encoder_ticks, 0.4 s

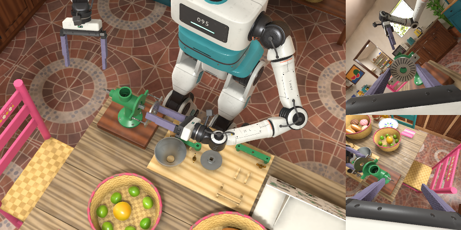R joints 63 61 -26 114 -94 102 18, 477 -293 279, 43 25 -87, 44 -90 -5, 128. L joints 32 40 -47 99 -43 44 -125, 457 -10 164, 11 -99 1, -77 -9 -63, 87. Torso joints 316. Base. Camera 1127 524 1664, -41 -27 -87, -55 84 -1
2765,2745,1748,3343,977,3210,2251,128,2410,2504,1515,3169,1554,2543,626,87,316,0,0,2048

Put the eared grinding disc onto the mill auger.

2765,2746,1749,3343,978,3210,2251,128,2410,2502,1513,3171,1552,2540,627,77,317,0,0,2048
